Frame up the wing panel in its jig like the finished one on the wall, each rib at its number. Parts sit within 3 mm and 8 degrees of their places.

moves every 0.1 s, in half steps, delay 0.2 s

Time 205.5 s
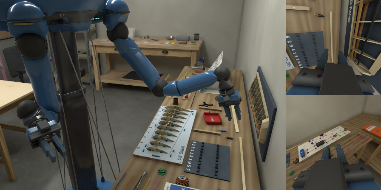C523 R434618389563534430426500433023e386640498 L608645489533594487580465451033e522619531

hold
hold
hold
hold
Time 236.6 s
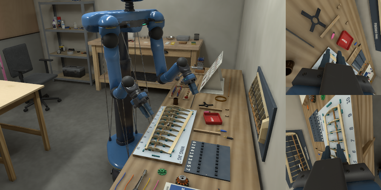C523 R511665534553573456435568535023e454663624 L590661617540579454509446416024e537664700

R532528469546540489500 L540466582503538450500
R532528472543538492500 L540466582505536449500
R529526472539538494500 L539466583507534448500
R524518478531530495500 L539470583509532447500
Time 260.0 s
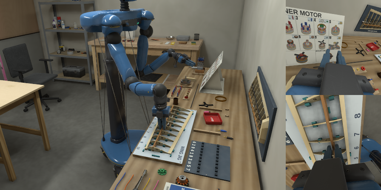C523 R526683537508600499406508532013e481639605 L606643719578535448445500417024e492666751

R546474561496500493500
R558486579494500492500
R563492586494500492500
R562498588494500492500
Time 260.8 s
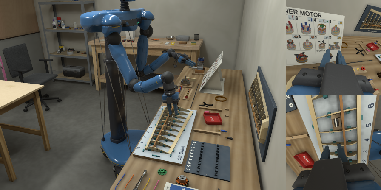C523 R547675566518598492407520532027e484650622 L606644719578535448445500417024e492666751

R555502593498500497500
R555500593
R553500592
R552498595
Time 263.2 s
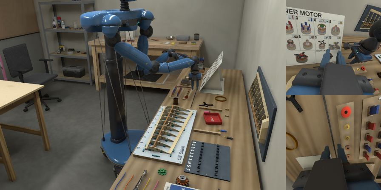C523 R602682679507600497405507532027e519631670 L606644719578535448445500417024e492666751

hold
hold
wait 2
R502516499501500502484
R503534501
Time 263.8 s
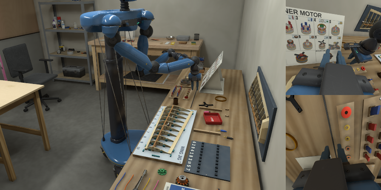C523 R602682678507600497405507532027e519632670 L606644719578535448445500417024e492666751

R503540501
R504540499
R503530498
R502520499
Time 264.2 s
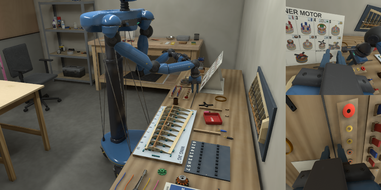C523 R602690678506600498405506532022e519631670 L606644719578535448445500417024e492666751

hold
hold
R500502500500500500489
hold
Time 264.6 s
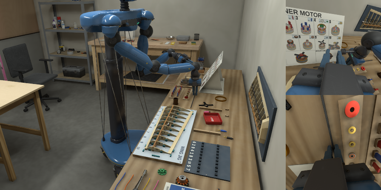C523 R603693678506600498405506532011e520630670 L606643719578534448445500417024e492666751

hold
hold
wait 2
R500480500
R498458501
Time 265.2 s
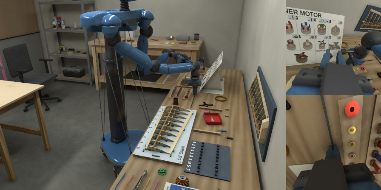C523 R603694678506600498405506532004e520630670 L606643719578534448445500417024e492666751

R496442501
R491438494500500500500
R485446467499500498500
R476464439498500497500
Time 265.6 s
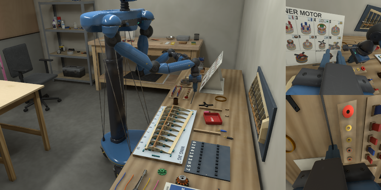C523 R602684678506600498405507532004e519631670 L606644719578535448445500417024e492666751

R470480416498502494500
R465490405497502495500
R463496402498500497500
R463498402498500497500
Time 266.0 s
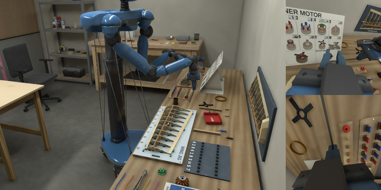C523 R597677664510599497406511532004e514637664 L606644719578535448445500417024e492666751

R463500402498502497500
R463500402498502497500
R461500403498502497500
R461500403496502498500
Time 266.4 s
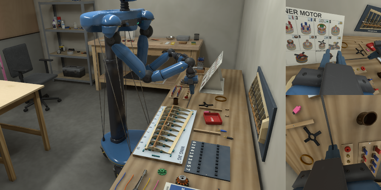C523 R588676642513599495407514533004e507645655 L606643719578535448445500417024e492666751

R461500403
R460500404499500498500
R458500405
R458498405500502500500
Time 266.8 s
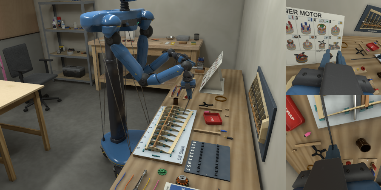C523 R580676620515599494407516533004e501648646 L606643719578535448445500417024e492666751

R458498405
R455496405
R455496408498502501500
R455496408499502503500
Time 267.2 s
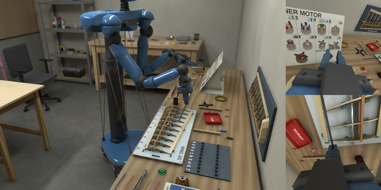C523 R570676598515599494407516534004e496649637 L606644719578535448445500417024e492666751

R455494408502502503500
R453494409502500503500
R450496408501500504500
R450496408501502504500
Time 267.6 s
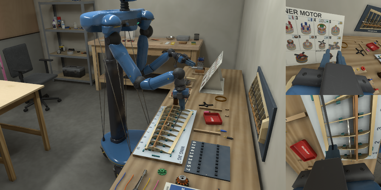C523 R560675578514599495408514535004e493647627 L606643719578535448445500417024e492666751

R448498409503502505500
R448502412503502505500
R455510422502500506500
R462520436502500506500
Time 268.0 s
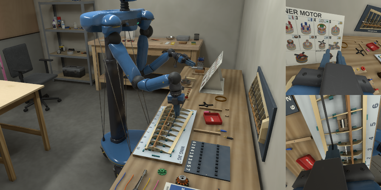C523 R547675555510600497407510536004e490640613 L606643719578535448445500417024e492666751

R477526462
R492528488
R500518500
R501504502500500500500
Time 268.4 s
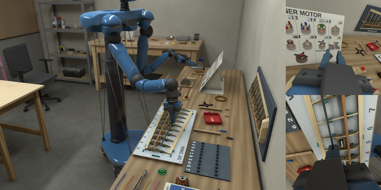C523 R542680546507600499407507536004e489637608 L606643719578535448445500417024e492666751

hold
hold
hold
hold
hold
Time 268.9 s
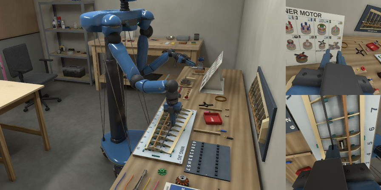C523 R542681546507600499407507536004e489637608 L606643719578535448445500417024e492666751

R499508498
R499518498
R499516498
R500508500
R498504501
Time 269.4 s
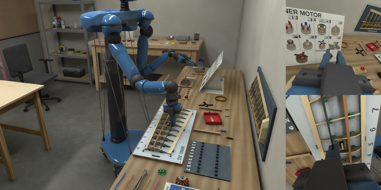C523 R542683545507600499407507536004e489637608 L606644719578535448445500417024e492666751

R497500502
R494500502
R494500502
hold
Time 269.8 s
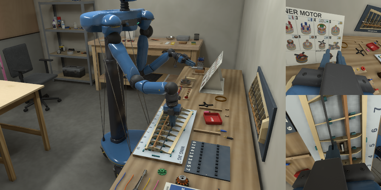C523 R542684545507600498407507536004e489638608 L606644719578535448445500417024e492666751

R500500500
R500502500
R502504499
R503504501
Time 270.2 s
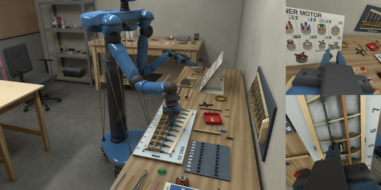C523 R541685546507600499407507536004e488638608 L606644719578535448445500417024e492666751

R503502501
hold
hold
R500500500500500500510
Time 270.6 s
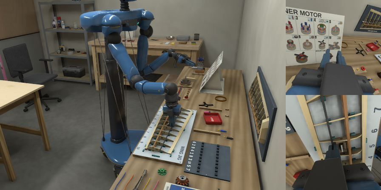C523 R542685545507600498407507536004e488638608 L606643719578535448445500417024e492666751

R500500500500500500507
hold
hold
hold
hold
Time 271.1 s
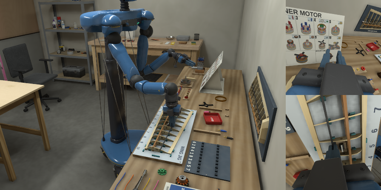C523 R542685546507600498407507536004e488638608 L606644719578535448445500417024e492666751

hold
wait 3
R498478501
R501456504500498500500
R508452519497484499500
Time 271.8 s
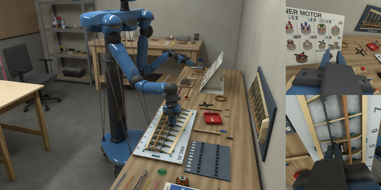C523 R542685545507600498407507536011e488638608 L606643719578535448445500417024e492666751

R520462540496466498500
R531476556495450496500
R540488567492440496500
R541498571491438497500
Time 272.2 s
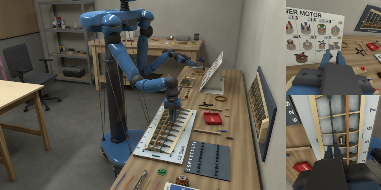C523 R543676550508600498403508524011e489639610 L606643719578535448445500417024e492666751

R539502572491438497500
R539502572492438498500
R539504572490438500500
R538504574490438500500
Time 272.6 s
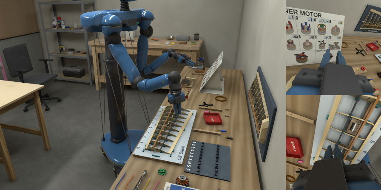C523 R552675566512599495403511477011e491645620 L606644719578535448445500417024e492666751

R539502575490438500500
R539502575490438500500
R536502575490438500500
R536500575491438501500
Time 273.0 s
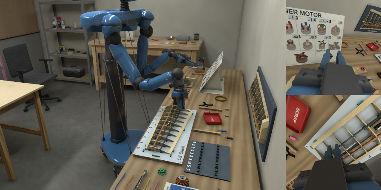C523 R561676582515599494426508434011e492649629 L606644719578535448445500417024e492666751

R536498575489438502500
R534496576489438502500
R534496576489438502500
R534494576489438502500
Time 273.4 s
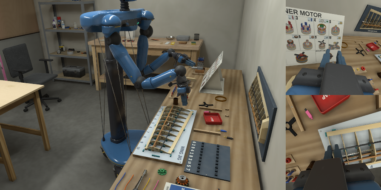C523 R569676599517598494465500406011e494650636 L606643719578535448445500417024e492666751

R534494576489438502500
R534492576489438502500
R533492577491438504500
R531492575491440504500
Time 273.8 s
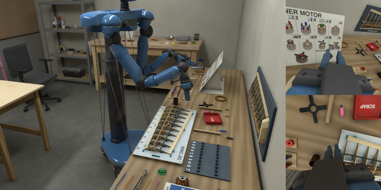C523 R577675616518598494513492401011e497650643 L606644719578535448445500417024e492666751

R530494569491444501500
R524494554494456502500
R516496535496470501500
R507498517497484499500
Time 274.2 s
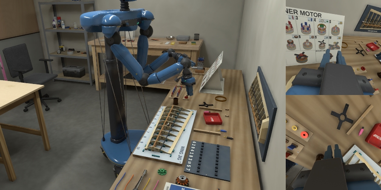C523 R584673633518598495556485418011e501648650 L606644719578535448445500417024e492666751

R501500504500496500500
hold
hold
B500501504
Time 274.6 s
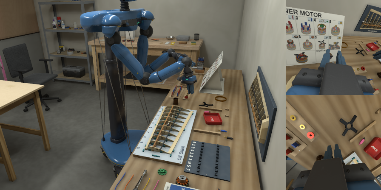C523 R586673638519598495567484428011e503648652 L606644719578535448445500417024e492666751

B500502514
B500504527
B500506541
B500508553
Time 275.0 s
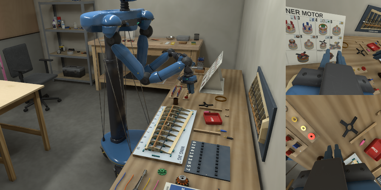C523 R587673640519598496568484429011e504648653 L606643722579535450446500416024e492666751

B499510562
B499511567
B499511571
B499510571
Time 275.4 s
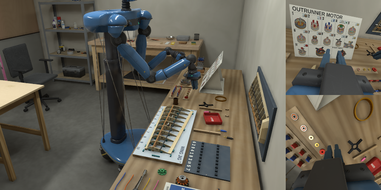C523 R600673664519598499579484440011e515648663 L605644747586535462460500408024e488666759

B499510567
B499509561
B499508552
B500506541
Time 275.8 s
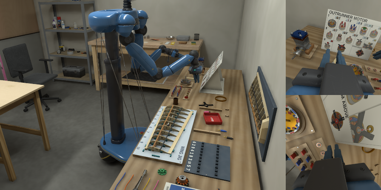C523 R610673699519598503590484458011e527648681 L597644782592535482481500402024e480666768

B500504528
B500502513
hold
hold
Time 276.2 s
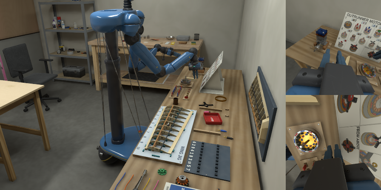C523 R612673722518598505594484471011e533648692 L588644802594534494494500400024e474666773

hold
hold
hold
R507484516500486498535
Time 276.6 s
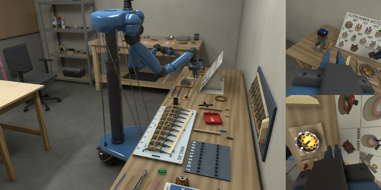C523 R612673722518598506594484471011e533648693 L588643802594535494494500400024e474666773

R514468531500470496500
R517458545500456494500
R514458557500446494500
R506466564498442494500
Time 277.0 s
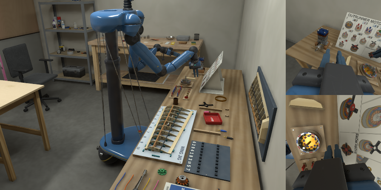C523 R614670726519598507597483482011e535646694 L588643803594535494494500400024e474666773

R494480565494440494500
R480494563492440497500
R468504562492440499500
R460514561492440499500
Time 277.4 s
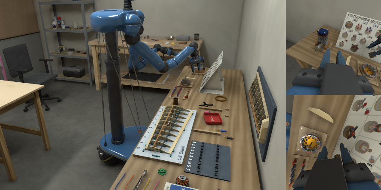C523 R615663739518597513594479525046e539640700 L588644803594535494494500400024e474666773

R456518561492440501500
R454522561492440503500
R454522559494440500500
R454524559496440500500
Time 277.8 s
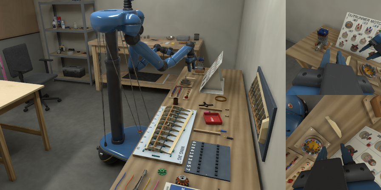C523 R606665753512598514572481566046e536639707 L588644803594535494494500400024e474666773

R460528557496444502500
R473536544498460500500
R486540527500476500500
R493536513500488500500
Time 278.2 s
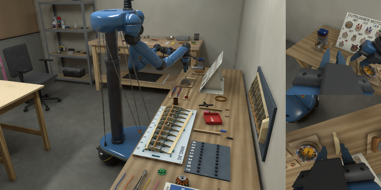C523 R596671766505599513536486592046e533638713 L588643803594535494494500400024e474666773

R500526506
R502514502
hold
hold
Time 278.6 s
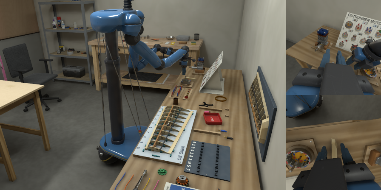C523 R595679770504599514525486596046e532639714 L588644803594535494494500400024e474666773

hold
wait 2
R500516502500500500495
R500534504
R500540504
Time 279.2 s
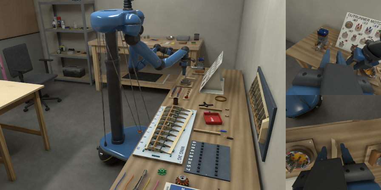C523 R595680770504599514525486596046e532639714 L588644803594535494494500400024e474666773

R500540504
R500532504
R500520504500500500495
R500508502
